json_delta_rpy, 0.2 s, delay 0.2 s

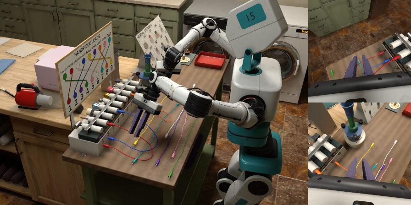R 513 -158 156, 28 -41 -87, -92 -37 -12, 21. L 529 326 167, 30 45 -84, 89 -45 8, 21. Base. Camera 140 1474 1119, 21 -81 -55, -97 -25 0

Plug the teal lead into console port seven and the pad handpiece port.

{"right": {"position": {"x": -18.2, "y": 0.4, "z": -14.1}, "rotation": {"roll": -1.7, "pitch": 1.4, "yaw": -8.0}}, "left": {"position": {"x": -5.1, "y": -15.8, "z": -11.1}, "rotation": {"roll": 1.1, "pitch": 1.1, "yaw": 5.2}}}
